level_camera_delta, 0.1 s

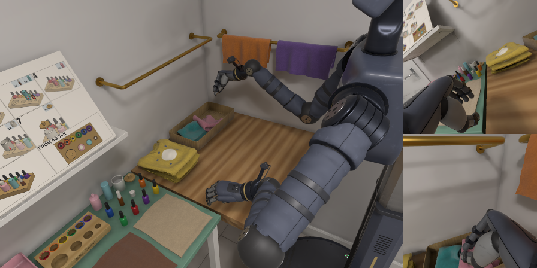R 8 601 1216, -67 74 -12, -31 -13 94, 0, tips 10 17 124, 18 28 114, 5 37 119, -12 47 122, -27 49 109. L -1 780 696, -36 89 27, 88 42 -21, 32, tips 15 -24 124, 21 -70 126, 4 -70 125, -13 -71 122, -28 -73 109. Base. Camera 858, -5 58 82, 100 8 0

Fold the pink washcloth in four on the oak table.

R495534537520490486501t500500500i500499499m500500500r500500500l500500500 L500500500t500501501i500500500m500500500r500500500l500500500 B500500500
